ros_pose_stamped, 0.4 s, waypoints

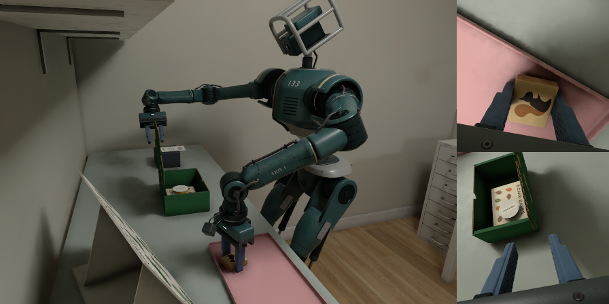R 588 -206 180, 3 70 -71, 99 -9 -4, 40. L 502 430 16, -1 -1 -100, 24 -97 0, 44. Base. Camera 769 1066 532, -35 -89 -30, -93 36 2
right_pose: {position: {x: 0.5883, y: -0.2057, z: 0.1796}, orientation: {x: -0.689, y: -0.618, z: -0.266, w: 0.269}}
right_gripper: {position: 0.0396}
left_pose: {position: {x: 0.5016, y: 0.4304, z: 0.0162}, orientation: {x: 0.992, y: 0.123, z: -0.005, w: 0.002}}
left_gripper: {position: 0.0442}
base: {forward: 0.0000, left: 0.0000, turn_left: 0.000}

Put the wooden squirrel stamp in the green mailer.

left_pose: {position: {x: 0.5010, y: 0.4302, z: 0.0475}, orientation: {x: 0.992, y: 0.123, z: -0.004, w: 0.002}}
left_gripper: {position: 0.0362}
